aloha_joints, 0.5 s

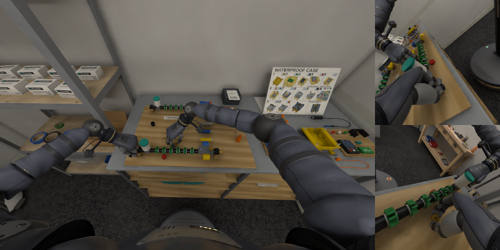R joints 72 8 -96 64 114 -61 -77, 488 76 40, 1 0 -100, -51 86 0, 13, tips 15 32 124, 24 60 125, 7 60 125, -9 41 58, -21 40 53. L joints 24 63 -40 99 100 -67 -74, 420 286 41, 2 -2 -100, 0 100 -2, 0, tips 35 -65 102, 20 -42 64, 6 -40 64, -10 -37 59, -22 -37 55. Torso joints 784. Base. Head 2 50. Camera 124 2 632, 64 2 -76, 3 -100 0
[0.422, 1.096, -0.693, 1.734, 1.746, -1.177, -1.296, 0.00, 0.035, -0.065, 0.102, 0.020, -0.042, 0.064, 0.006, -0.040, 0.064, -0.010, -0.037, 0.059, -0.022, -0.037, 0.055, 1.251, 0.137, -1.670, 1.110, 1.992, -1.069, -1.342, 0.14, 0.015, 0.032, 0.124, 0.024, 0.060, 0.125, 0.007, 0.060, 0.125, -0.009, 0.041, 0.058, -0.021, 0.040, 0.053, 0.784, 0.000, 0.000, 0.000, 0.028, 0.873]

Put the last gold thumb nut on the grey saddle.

[0.431, 1.078, -0.711, 1.715, 1.720, -1.186, -1.285, 0.00, 0.035, -0.066, 0.102, 0.021, -0.042, 0.064, 0.005, -0.041, 0.067, -0.010, -0.037, 0.059, -0.021, -0.038, 0.055, 1.361, 0.326, -1.652, 1.377, 2.034, -1.149, -1.304, 0.00, 0.015, 0.040, 0.122, 0.023, 0.057, 0.124, 0.006, 0.056, 0.124, -0.010, 0.041, 0.057, -0.022, 0.042, 0.051, 0.784, 0.000, 0.000, 0.000, 0.030, 0.873]
